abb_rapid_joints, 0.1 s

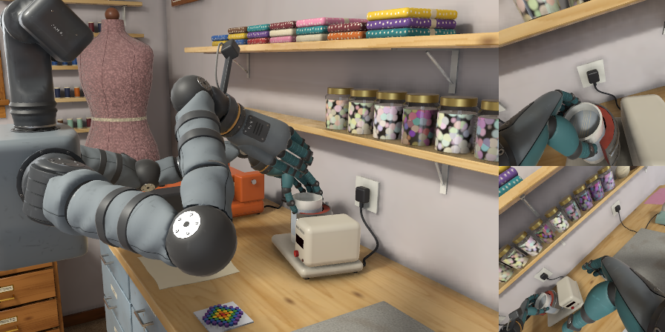R joints 76 66 -34 135 -113 91 -46, 444 -177 347, 58 67 -47, 65 -72 -23, 96, tips 15 -12 123, 21 106 124, 4 106 125, -13 107 122, -28 104 102. L joints 66 13 -40 58 34 -58 42, 686 66 135, 21 -36 -91, -97 -15 -17, 72, tips 15 -6 125, 21 -94 125, 3 -92 125, -12 -89 122, -28 -91 108. Torso joints 756. Camera -17 -911 508, 47 85 -22, 88 -48 0
T_ROB_R: MoveAbsJ [75.6,66.4,-33.6,135.0,-113.4,91.0,-46.1], vmax, fine, tool0;
T_ROB_R: g_MoveTo 96.0;
T_ROB_R: Set_thumb [14.9,-12.0,123.1];
T_ROB_R: Set_index [21.1,105.6,124.2];
T_ROB_R: Set_middle [3.9,106.3,125.3];
T_ROB_R: Set_ring [-12.6,106.7,121.6];
T_ROB_R: Set_little [-28.2,104.3,102.2];
T_ROB_L: MoveAbsJ [65.9,12.6,-40.3,57.7,33.6,-58.3,42.0], vmax, fine, tool0;
T_ROB_L: g_MoveTo 71.9;
T_ROB_L: Set_thumb [15.2,-6.0,124.9];
T_ROB_L: Set_index [20.6,-94.2,125.4];
T_ROB_L: Set_middle [3.4,-91.7,125.0];
T_ROB_L: Set_ring [-12.4,-89.3,121.5];
T_ROB_L: Set_little [-28.0,-91.3,108.4];
Set_torso [755.7];

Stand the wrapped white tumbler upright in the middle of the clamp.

T_ROB_R: MoveAbsJ [75.5,66.4,-33.6,134.8,-113.5,90.8,-46.3], vmax, fine, tool0;
T_ROB_L: MoveAbsJ [65.9,12.2,-40.4,57.2,33.2,-57.9,42.2], vmax, fine, tool0;
T_ROB_L: g_MoveTo 57.1;
T_ROB_L: Set_thumb [17.8,-34.0,121.8];
T_ROB_L: Set_index [20.0,-75.5,125.8];
T_ROB_L: Set_middle [3.7,-85.8,124.7];
T_ROB_L: Set_ring [-12.5,-89.1,121.5];
